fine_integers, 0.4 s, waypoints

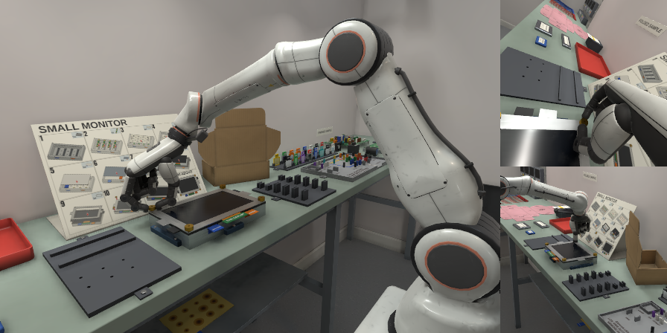R 686 187 41, 0 4 -100, 46 88 3, 3, tips 24 48 154, 26 83 156, 9 62 91, -14 58 81, -30 58 74. Base. Camera 11 531 339, 66 -71 -25, -73 -68 -2
68591,18705,4057,-7505,-30445,-577,326,2442,4772,15393,2556,8289,15635,948,6168,9114,-1388,5787,8145,-3047,5808,7376,0,0,0

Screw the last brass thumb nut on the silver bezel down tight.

68474,18523,4089,-14983,-27844,-619,0,2519,5330,15203,2648,7707,15426,946,6447,8853,-1406,5949,8041,-3072,5942,7205,-3,-11,-6
